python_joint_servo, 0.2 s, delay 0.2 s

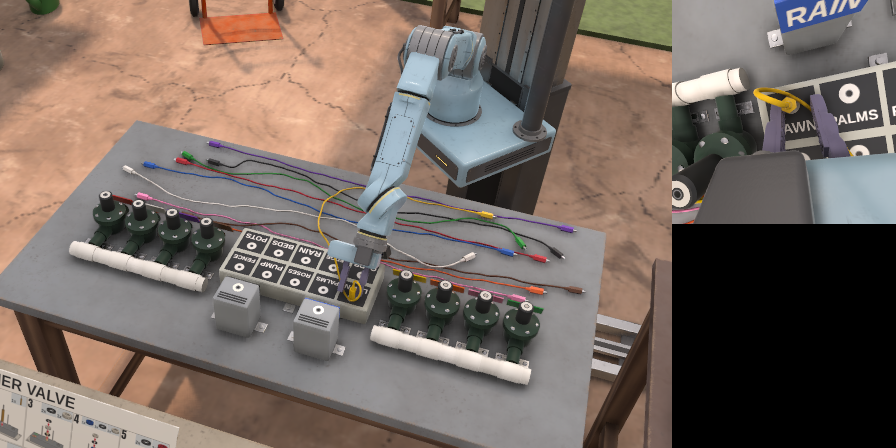R joints -37 55 0 79 3 4 -7, 650 448 67, 53 40 -75, 63 -78 2, 27. Torso joints 522. Base. Camera 1264 1303 1268, -39 -60 -69, -85 52 3
arm.servo_j([-0.653, 0.968, -0.006, 1.384, 0.059, 0.077, -0.130])
arm.gripper.move(0.027)
torso.move(0.522)
base.move(0.000, 0.000, 0.000)

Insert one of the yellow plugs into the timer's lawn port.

arm.servo_j([-0.663, 0.912, -0.018, 1.425, 0.063, 0.113, -0.122])
